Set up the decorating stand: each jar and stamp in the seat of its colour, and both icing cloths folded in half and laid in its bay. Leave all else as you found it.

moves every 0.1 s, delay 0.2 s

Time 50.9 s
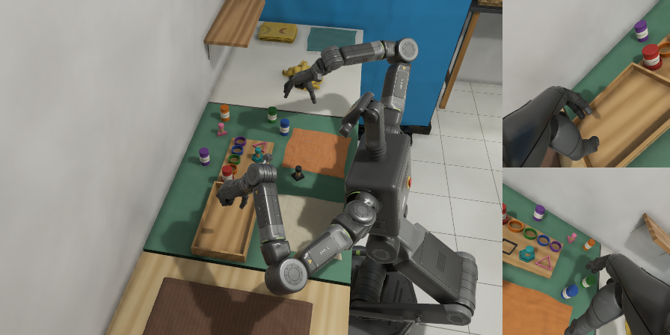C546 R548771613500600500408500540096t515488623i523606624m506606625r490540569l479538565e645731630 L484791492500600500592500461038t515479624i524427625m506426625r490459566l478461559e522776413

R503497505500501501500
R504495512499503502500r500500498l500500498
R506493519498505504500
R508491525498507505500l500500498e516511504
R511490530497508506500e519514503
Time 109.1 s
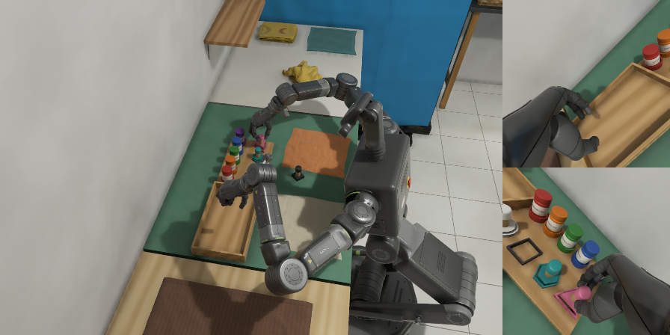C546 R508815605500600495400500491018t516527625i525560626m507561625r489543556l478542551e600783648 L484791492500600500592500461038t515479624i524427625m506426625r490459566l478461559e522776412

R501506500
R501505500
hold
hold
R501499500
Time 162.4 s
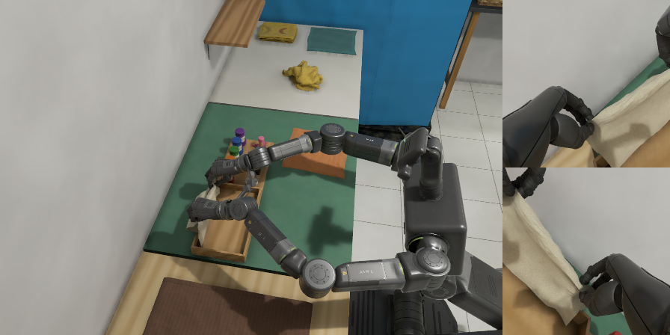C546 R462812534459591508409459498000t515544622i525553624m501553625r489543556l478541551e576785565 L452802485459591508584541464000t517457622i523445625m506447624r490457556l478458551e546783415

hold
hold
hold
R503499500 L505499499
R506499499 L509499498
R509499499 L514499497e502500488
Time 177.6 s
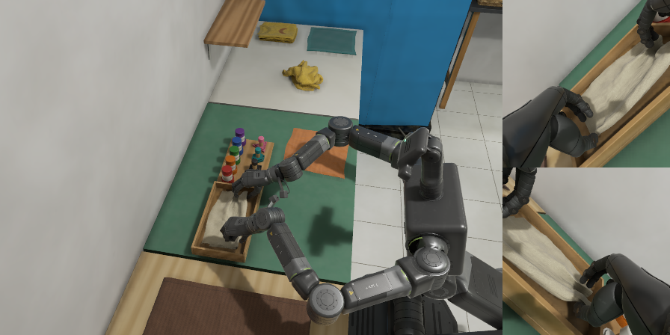C546 R491820528459591508409459498032t515523624i524570626m507571626r490540566l478539559e587790583 L484819478487599503592513462027t515474624i523433625m506432626r490460566l478461559e549787397

R515484498500500499500 L508481496e502490494
R514484498499501498500 L509483496500500502500
R513482498499502497500 L509483496
R512482499498502496500e499486500 L510484495501500502500
R510481499498503495500 L510483495
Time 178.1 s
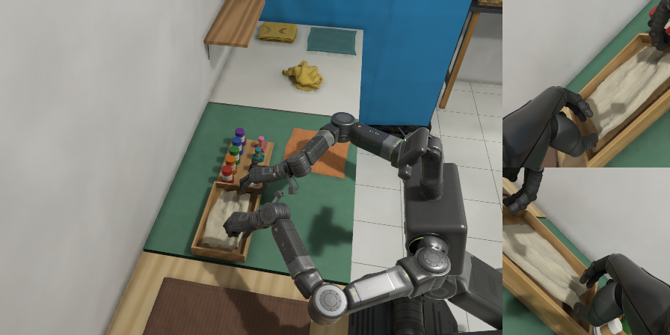C546 R498813526460591508408460499032t515523624i524570626m507571626r490540566l478539559e589787586 L487811476485599503591515462027t515474624i523432625m506432626r490460566l478461559e550783394

R509480500498503494500 L510484494500500502500
R509479499498503494500 L509483495
R509480500498503494500 L509484495500500502500
R508482500498503495500 L508485496
R507485500498503496500 L507488496
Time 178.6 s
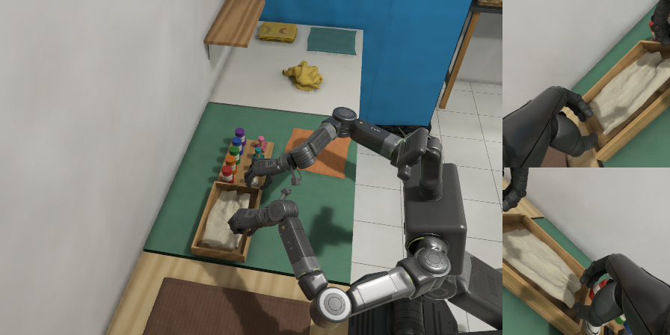C546 R503805526468594507406468504032t515523624i524570626m507571626r490540566l478539559e588780585 L491803473482598503591518462027t515474624i523432625m506432626r490460566l478461559e551781391

R506489500499502497500 L506491497500500501500
R504491500499502498500 L505493498
R502494500499501499500 L503495499
R502497500
hold
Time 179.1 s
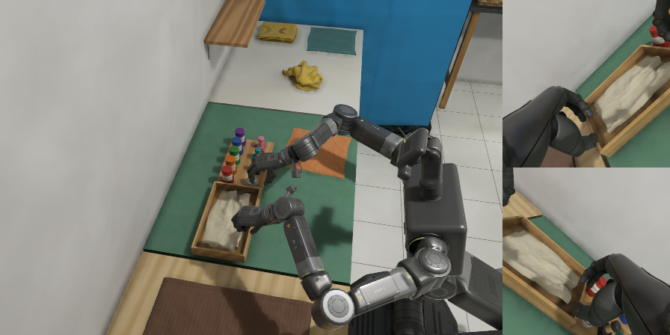C546 R506799526474596505404474509032t515523624i524570626m507571626r490540566l478539559e588776584 L494799472480598504590520462027t515474624i523432625m506432626r490460566l478461559e552779389

hold
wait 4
L502498501
hold
hold
L501499500
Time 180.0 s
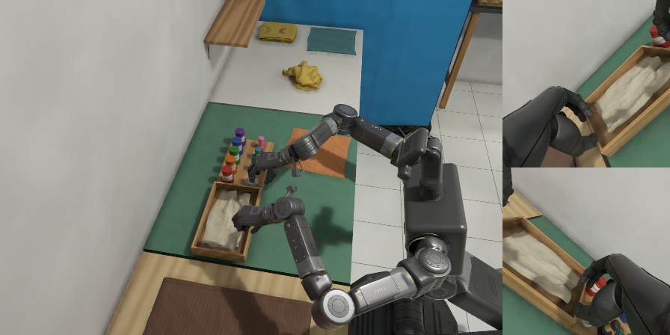C546 R506798526475597505404474510032t515523624i524570626m507571626r490540566l478539559e588776584 L494798471480598504590520462027t515474624i523432625m506432626r490460566l478461559e552779389

hold
R498500501t500504500i500494500m500494500 L498501501t500495500i500504500m500506500
R494504502500499499500 L494504503
R488509503500498497500t500504500i500494500m500494500 L488509507t500495500i500504500m500506500e497502507
R483514504500496496500t500504501i500494500m500494500 L481514509500501499500t500495500i500504500m500506500
R479517505500496496500t500504500i500494500m500494500 L477517511500502499500t500495500i500504500m500506500
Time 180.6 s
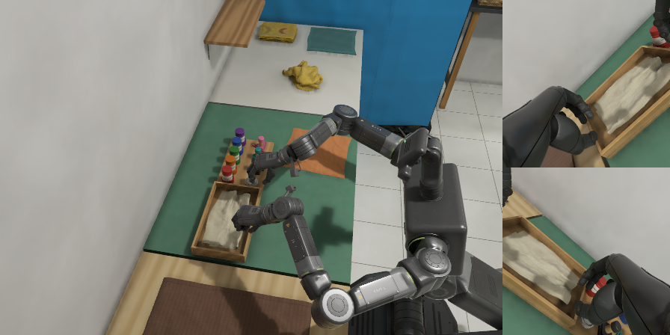C546 R505799526476597504404475509024t515526624i524565626m507565626r490540566l478539559e588776584 L493799472480598504590520462018t515470625i523436625m506437626r490460566l478461559e552779390

R478519505500496496500t500504500i500494500m500494500 L476519512t500495500i500504500m500506499
R478517505500496497500t500506500i500494500m500494500 L476519512499501500500t500495500i500504500m500506499
R479516504500496497500i500494500m500494500e493505490 L477517512499501500500t500495500i500504500m500505500
R482516504500496497500t500505500i500493500m500494500 L479516511500502499500t500495500i500504500m500504500
R484516504500497497500t500506499m500495499 L481515510t500495500i500505500
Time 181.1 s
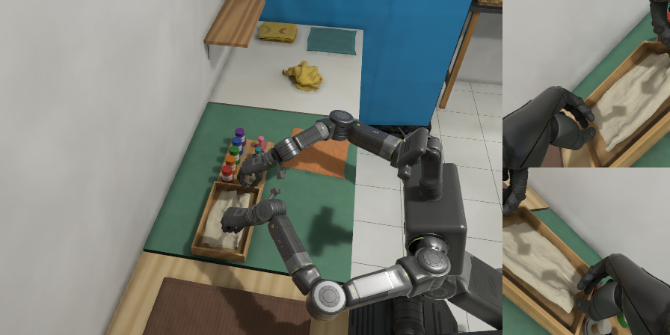C546 R495807529482598503402482503010t515532625i524557626m507557626r490540566l478539559e584780580 L482807477482598504590518460006t515464625i523441625m506445625r490460566l478461559e549782397

R488518503500498498500t499506499 L483515508500501500500i500505500
R491518502500499499500t499505500 L485515507i500505500
R495517501t500504500 L489515506500501500500t500491497i499503499m500505498r500500499
R498515501500499500500 L493516504t502480492i498508496m499510495r500500497l501500498
R500514500t501508497i499496498m499496498r500500499 L497515503t502479491i498508496m499510495
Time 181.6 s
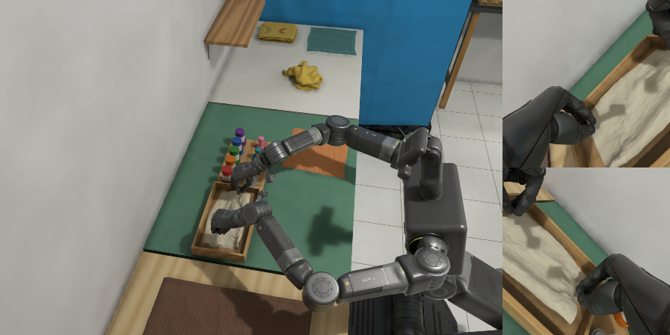C546 R487817530487599502401487498000t515540624i524551626m507551625r490540566l478539559e582783577 L472816482483598503589517458000t515459625i524448626m506449625r490460566l478461559e547785405

R501513500t501509497i499495498m499495498r500500497l501500497 L499514501t501487495i499504498m499506497r500500497l501499497
R501511500t500503499i499498499m500497499 L500512500t500497499i499500500m500501500r500500497
R501510500r500500497 L501511499t500498499i499500500m499501500r500500497l501500498
R501507500t502513495i497490497m499493497r500501498l500501498 L501508499i500501500r500499497l500500498e500502500
R501505500t503525488i496484493m498487493r500501497 L501506500m499501499r500499498l500499498
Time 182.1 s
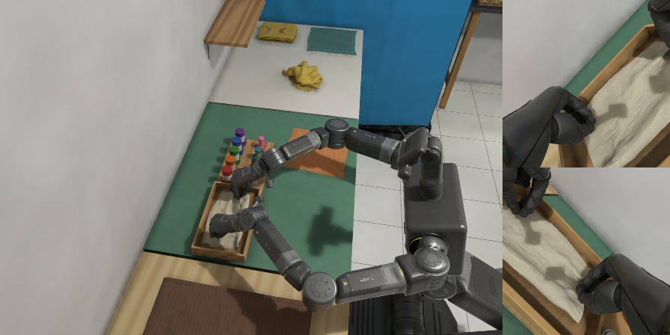C546 R487824530487599502401487498000t515541624i524550625m506550625r490540563l479539557e582787576 L470824484483599504589517458000t516456624i523447625m507450625r490460562l479460556e547789408

R501503500t504530484i495483492m498485491l500500498 L501503500r500498499l500499499
Rr500500497l500501498 Lm500502499r500499500
Ri496482492r500501497l500501498 Lt501486494i498506497m500507496r500500501l500501501
Rt504527486l500501498 Lt503474488i497512494m499513493r499500500
Ri494484492r500501498l500501498 Lt503469484i496515493m499515491r499499498l500500499
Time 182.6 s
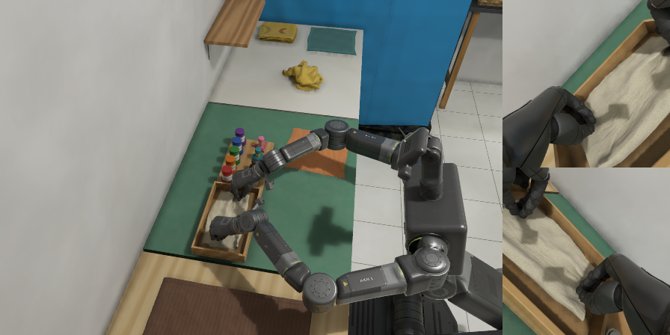C546 R487826530486599502401486498000t515544623i523549625m506548624r490541560l479540554e582789577 L470826484483598504589517458000t516457624i524447626m506449625r490459559l479459554e547790407

Ri494486493 Lt503471485l501499498
Rr500501498 L501499500r500499497
R502501499l500500499 L502499500r500499498l500499498
R504502499 L503500499r500499498
R505502499 L505499499
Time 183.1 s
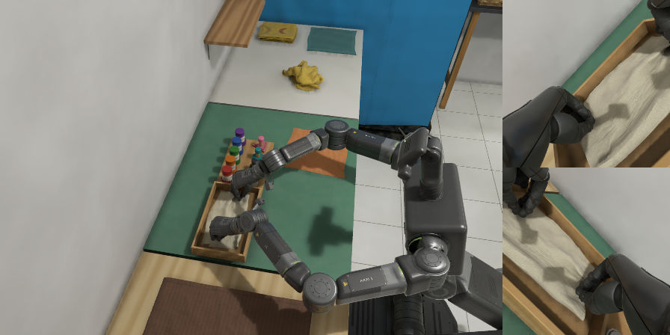C546 R487826530486599502401486498000t515544623i524547625m506547624r490542556l478542551e582789576 L470826483483599504589517458000t515452623i522446626m505452624r490458557l479459553e547790407

R507501499 L506499498
R508501499e502498503 L508499499
R509501498 L508499498
R509501498 L508499499
R508501499 L507499498
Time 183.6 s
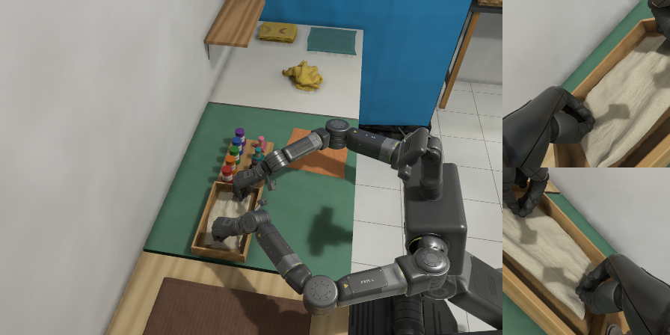C546 R489826530486599502401486498000t515545623i524547625m506548624r490543556l478542551e583789578 L473827483483599504589517458000t515452623i522446626m505452624r490457556l478458551e547790406

R507501499 L506499499
L504499499
L503499500
R502501500
hold
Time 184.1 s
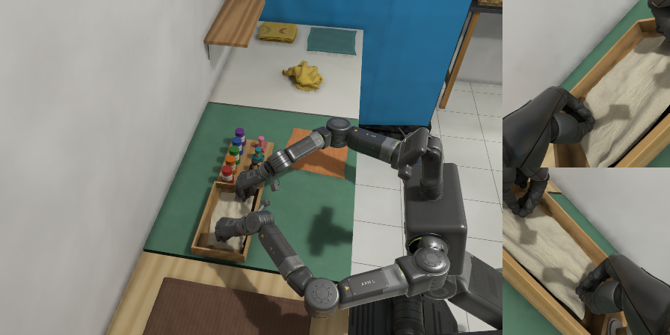C546 R491826529486599502401486498000t515545623i524547625m506548624r490543556l478542551e584788579 L475827482483598504589517458000t515452623i522446626m505452624r490457556l478458551e548791403

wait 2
L500499500
R501501500 L498499501
R500501500 L495499501
R499501500 L493499502
R498501501 L492499502
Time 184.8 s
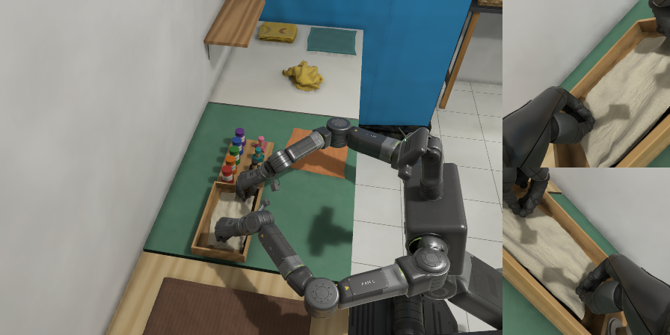C546 R491826529486599502401486498000t515545623i524547625m506548624r490543556l478542551e584788579 L475827482483599504589517458000t515452623i522446626m505452624r490457556l478458551e548791404

R497501501 L492499502
L493499501
R498501500 L495499501
L497499501
R500500500 L499498500
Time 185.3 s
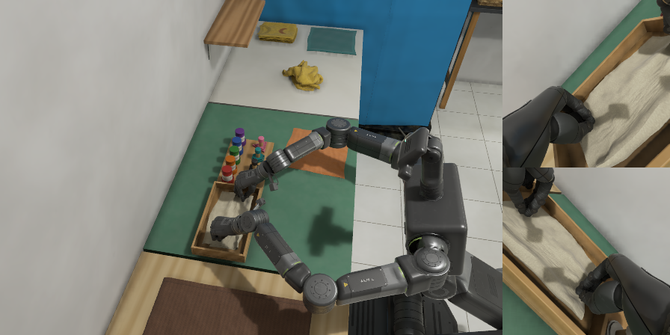C546 R490826530486599502401486498000t515545623i524547625m506547624r490543556l478542551e583788579 L471827483483599504589517458000t515452623i522446625m505452624r490457556l478458551e547791407

R501495500 L500495500
R499489501 L500491500
R493484501501500503500 L497489501500500503500
R486484502502500507500 L494489501501500506500
R480491503502500510500r499501500 L491492502502500509500
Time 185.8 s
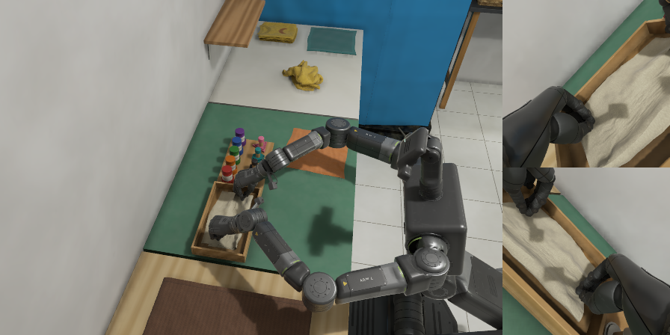C546 R489824530487599502401487498000t515545623i524547625m506547624r490543556l478542551e583788578 L470825484483599504589517458000t515452623i522446626m505452624r490457556l478458551e547790408

R476498504502500512500 L489494502502500510500
R475502503502500513500 L488497503502500511500t503480490i499513494m500509494r500499498l500499498
R476502504503500513500t503521490i496490495m499491494e495507492 L489498503502500511500t501489495i501508497m500505498
R480502503502500511500r500500501l501500501 L491499502502500509500t500498498i501503499m501500500r500499498
R486501502502500508500t504526486i496487493m499488492 L493499501502500507500t499503500i500501500m502496502r500499500e500503501
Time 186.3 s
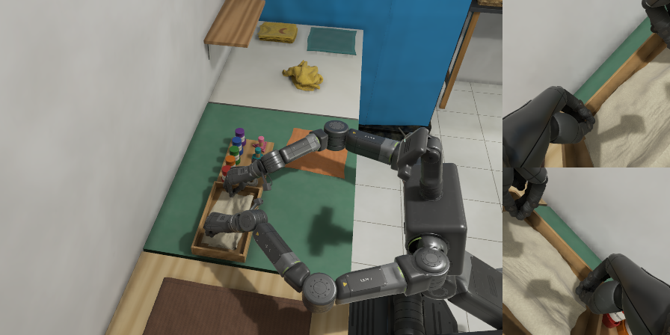C546 R478822532469595506405469497000t515545623i524547625m506547624r490543556l478542551e581789576 L464822485468595506585531458000t515451622i523446625m503454623r490457555l478458550e547791408

R493500501t503519491i498489495m500491495r500501498l500501499 L496498500501500504500i500501500r500501503l501501502
Rt502510495i500493497m500496498 Li500501500r500502504l501502504
R501499500500500501500t501501499i501497499m499500500l500501498 L501498500500500501500m500498501r500502504
Rt499497500i499500500m498502501r500499500l501500500 Lt499501499r500501503l501501503
Rt500498500i500501500r500499502l501499502
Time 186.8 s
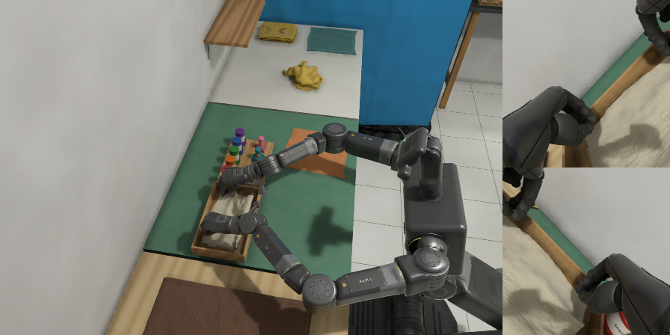C546 R472822533461592508408461496000t516545623i525550625m506548624r490544555l478543550e580791574 L461822485461592508582539459000t516454622i525445626m505453624r490458557l478459552e547792407

Rr500498504l501498503 Lt499502500i499502499
Ri500499500r500499504l501498503 Lr500500501
Rr500499503l501499503 Lm499497501
L501499499
hold
